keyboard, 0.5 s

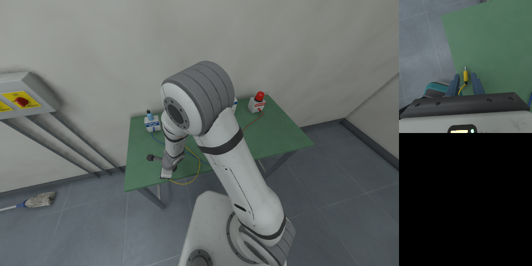R -195 690 270, -41 91 -2, -4 0 100, 27. Base. Head 16 52. Camera 735, 0 78 62, 100 0 0

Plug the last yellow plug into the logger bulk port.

> d1 f17 s1 e1
